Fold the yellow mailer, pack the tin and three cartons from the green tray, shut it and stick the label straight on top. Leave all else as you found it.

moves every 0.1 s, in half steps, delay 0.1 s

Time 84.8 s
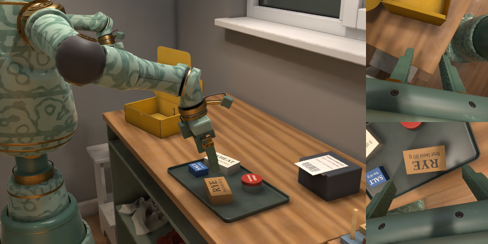C521 R513630508526597504519499402108e455547457 L433617678527591468423500436043e346561706

hold
hold
hold
hold
R502498499
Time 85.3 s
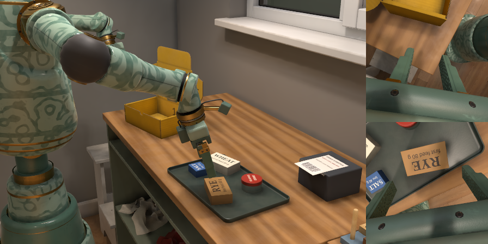C521 R513630509526596505517500401108e455547457 L433617678527591468423500436043e346561706

R503498501
hold
hold
hold
R515528503
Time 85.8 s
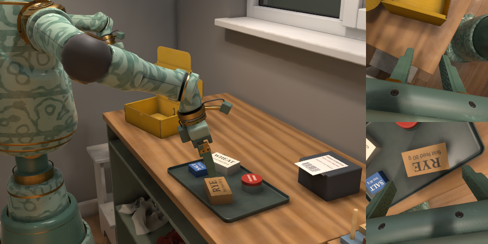C521 R513630509526596505517500401108e455547457 L433617678527591468423500436043e346561706

R532556508
R530564509
R519558506e538508532
R507552501e529512523
R502548499500502500496e523516522
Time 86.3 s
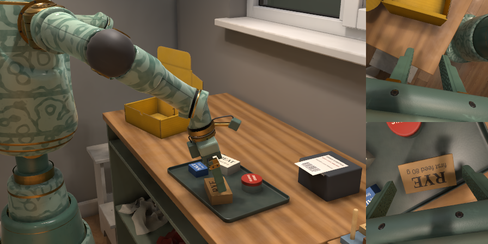C521 R519645510526597505517500401108e467548465 L433617678527591468423500436043e346561706

R503528501e514508513
R500508500500500500496
hold
R497498499500500500496
hold
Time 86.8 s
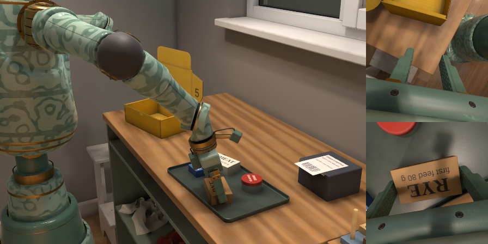C521 R520650510526597504517500401096e469549467 L433617678527591468423500436043e346561706

R500500500500500500496
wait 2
R500500500500500500496
R500500500500500500496
R500500500500500500505
R499492498
R499458498
R496422505500498500500
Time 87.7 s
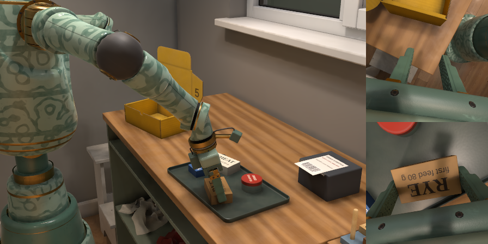C521 R520648510525597504517500401094e467548465 L433617678527591468423500436043e346561706

R478414526500494500500
R459428550500490500500
R440456574500484500500
R425478591500480500500
R419488599500478500500
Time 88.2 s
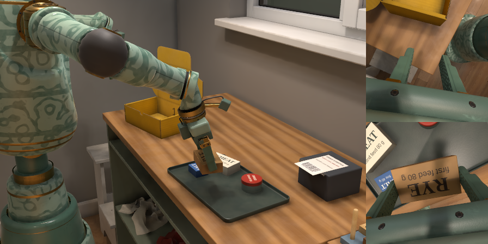C521 R509631523526596507526500403094e464546463 L433617678527591468423500436043e346561706

R418490600501478502500
R418488600501478502500e559500554
R419488599501480502500
R421488598500480500500
R421488598500478500500
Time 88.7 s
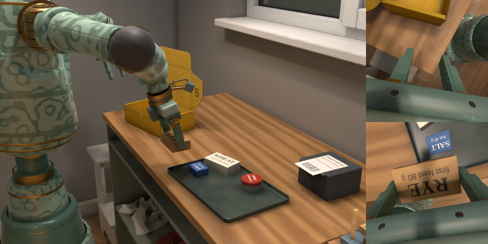C521 R487628550524596512544500410094e481547480 L433617678527591468423500436043e346561706

R437490605501480502500
R460494615501484502500
R491498621501488502500
R515502624500492500500e530494622
R529502623500492500500
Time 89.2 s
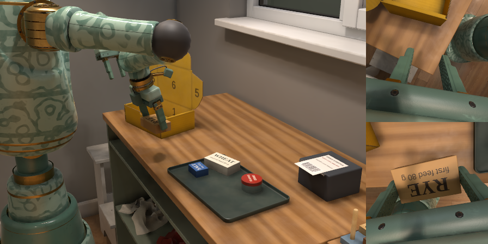C521 R477627581521597514558500418094e495548515 L433617679526591468423500436043e346561706

R533502623503494501500
R535502622503494501500
R530502618502494499500
R508502610502496499500
R482504601
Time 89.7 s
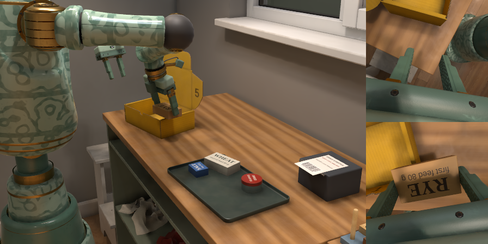C521 R484628614520597515562500422094e493551544 L433617679526591468423500436043e346561706

R460508590502498499500
R452508574
R468504542
R491500512
hold
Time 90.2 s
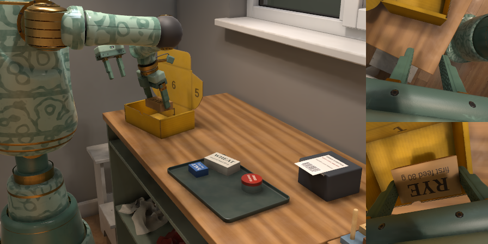C521 R475630633520597516563500422094e487553560 L433617679527591468423500436043e346561706

hold
hold
hold
R502534499500500500490
R502570499
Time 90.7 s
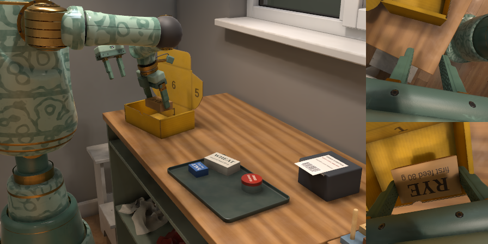C521 R475630633520597516563500422094e487555560 L433617679527591468423500436043e346561706

R500582500
R500574500
R497556499
R497536499
R499516498
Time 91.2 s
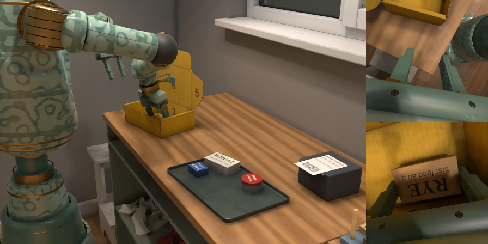C521 R475650633520597516563500422093e483567561 L433617679527591468423500436043e346561706

R499506498500500500510
R499506498500500500508
hold
hold
R499490498
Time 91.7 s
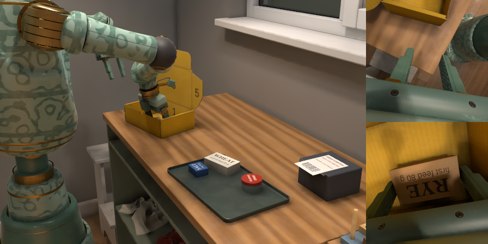C521 R475651633520597516563500422101e483568561 L433617679527591468423500436043e346561706

R499452498e512464498
R501412497e522438495
R500396488e526430486
R501404472500502500491e526436472
R507438433e533448439
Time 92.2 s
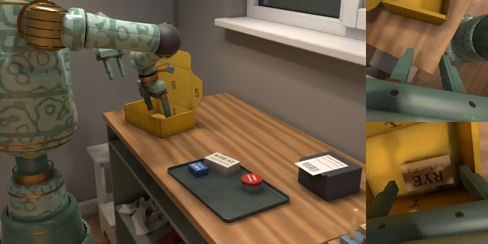C521 R475633631520596517563500422101e488553557 L433617679527591468423500436043e346561706

R511474391498504501490e536470407
R512492372498504501500e532484391
R512496372500504500493
R511498373498504501500
R512496372498506501493
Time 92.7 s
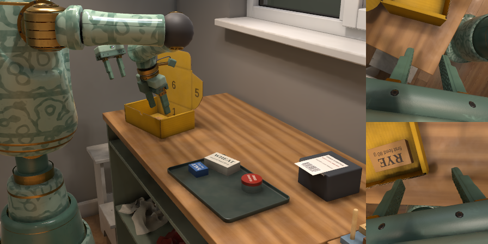C521 R478627602521596517561501420077e496548528 L433617678527591468423500436043e346561706

R516498371498506501500
R520500373498506501500
R533504377499508498500
R547508381499510498500
R556512385498510501500
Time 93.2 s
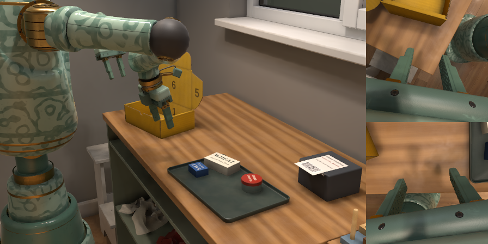C521 R485627568522596515556501417070e487548490 L433617678527591468423500436043e346561706

R562512389498512501497e435490397
R564514392499512498497
R561512398499512498500
R536508437
R511502478
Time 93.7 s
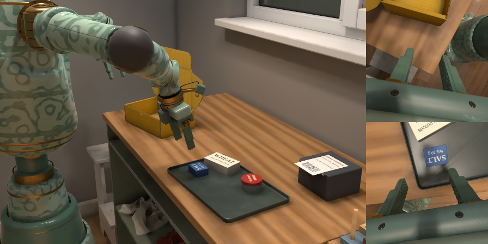C521 R501630539523596512547500412067e471547469 L433617678527591468423500436043e346561706

hold
hold
hold
hold
hold
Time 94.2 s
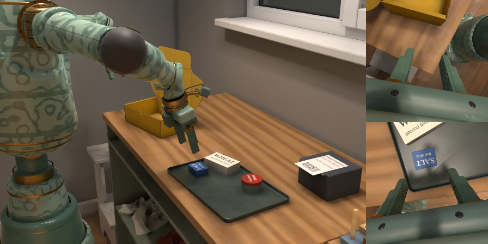C521 R501630538523597512547500412067e471547468 L433617678527591468423500436043e346561706

hold
R498500501
R498500501
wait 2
R516528512
R529556520
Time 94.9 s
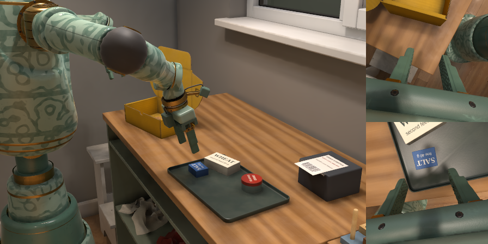C521 R503633539523597512547500412067e473547470 L433617678527591468423500436043e346561706

R528562519
R519556510
R509552504
R504548503500502500496
R503528501
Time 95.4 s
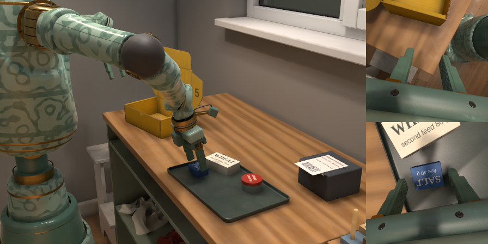C521 R507649543523597512546500411063e480553479 L433617678527591468423500436043e346561706

R502508499500500500496
hold
R497500499502500499496
hold
R499498498500500500496
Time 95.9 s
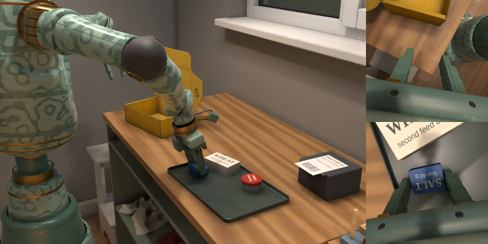C521 R507650543523596512546500411055e480553480 L433617678527591468423500436043e346561706

hold
R500500500500500500496
R500500500e505494504
R500494500500500500496
R500460500
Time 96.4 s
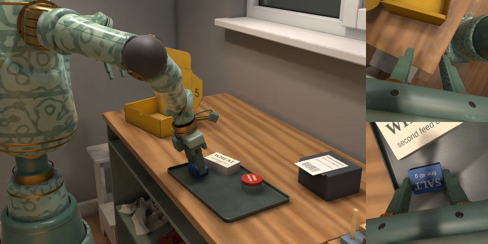C521 R507649542523597512546500411049e480552480 L433617678527591468423500436043e346561706

R497424504500500500496
R483414519500498500505
R466424539500494500500
R448448563498492501500
R433472582498490501500
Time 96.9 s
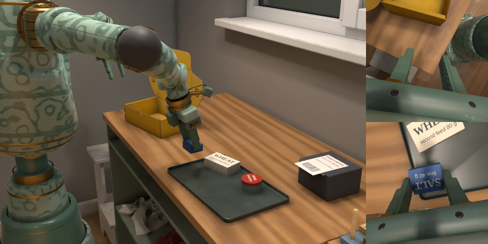C521 R500631551523597513549500413049e480547478 L433617678527591468423500436043e346561706

R426480590500488500500e549496578
R427482592500488500500e551494593
R437486598501490502500e548500608
R453490606501492502500e542500618
R476494611501492502500e530500622
